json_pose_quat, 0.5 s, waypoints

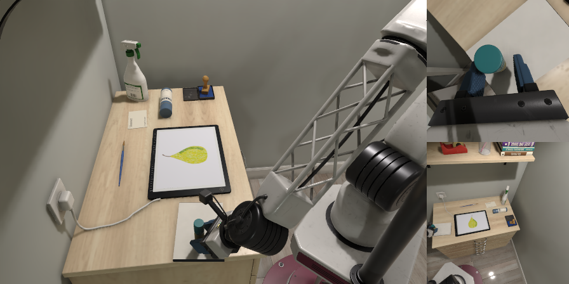R 311 454 56, 69 12 -71, 17 -99 -1, 48. Camera 29 765 712, 48 -60 -64, -78 -63 0
{"arm": {"position": [0.311, 0.454, 0.056], "rotation": [0.035, -0.921, -0.077, -0.379], "gripper": 0.048}}

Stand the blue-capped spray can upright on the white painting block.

{"arm": {"position": [0.296, 0.452, 0.090], "rotation": [0.035, -0.922, -0.077, -0.378]}}
